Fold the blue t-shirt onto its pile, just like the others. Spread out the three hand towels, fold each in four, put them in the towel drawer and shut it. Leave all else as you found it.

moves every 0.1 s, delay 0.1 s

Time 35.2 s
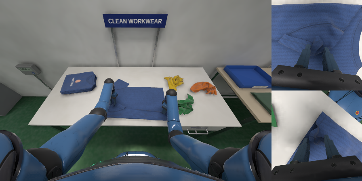C552 R568701346500599484426489434048e557644276 L445697369500597475403506524042e445626304 E500552

R500491514507507499506 L500492516509500500507
R500490514507508499500 L500492515509500500500
R500490513507508500500 L500491513509500500500
R501486513506509500500 L501487511509500500500
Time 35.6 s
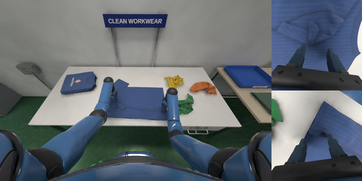C552 R568697352500600494419496441057e557644276 L445695375500599488403503525056e445628302 E500552

R501484513506511500500 L501484510510500500500
R502482513506511500500 L502482509510500500500
R502482512506511501500 L503482508510500500500
R502485509506511501500 L502486506510500500500
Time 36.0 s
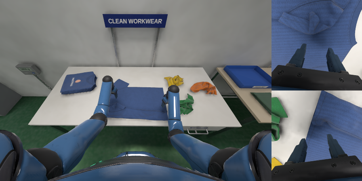C552 R568690358500600504410501456057e558643278 L446687380500600505403499525056e445632298 E500552

R501491506505510500500 L501490505508500500500
R501496503503506500500 L500495502504500500500
R500498501
hold
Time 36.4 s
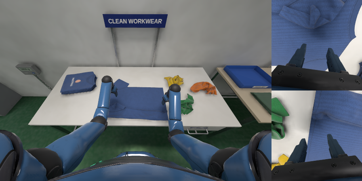C552 R569686361500599510406503467057e558644277 L446683382500599514403497524056e446635294 E500552

hold
L501502492498501500500
L502505482497502500497
L503509471496502500500
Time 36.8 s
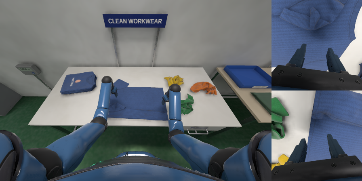C552 R569686361500599510406503467057e558644277 L446684379500599512403497526056e445635293 E500552

L504512463495501500500
L504516458495501500500
L503518459495502500497
L503519465495502500500
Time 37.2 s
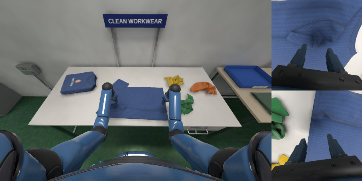C552 R569686361500599510406503467057e558644277 L448690363500600506404499528050e446642282 E500552

L502519472495501500500
L501522480497501500500
L500524488
L499523493
